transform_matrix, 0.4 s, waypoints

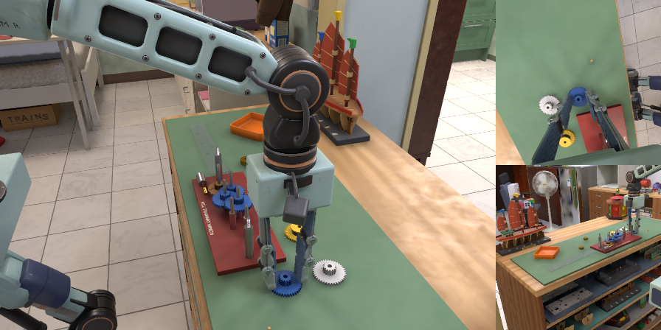R 530 -288 39, 0 -1 -100, -100 0 0, 34. Base. Camera 378 -682 465, 21 83 -51, 97 -26 -2
matrix: 0.002 -1.000 -0.003 0.530 -1.000 -0.002 -0.007 -0.288 0.007 0.003 -1.000 0.039; gripper: 0.034
base: 0.000 0.000 0.000

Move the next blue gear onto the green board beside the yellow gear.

matrix: 0.002 -1.000 -0.002 0.528 -1.000 -0.002 -0.007 -0.280 0.007 0.002 -1.000 0.110
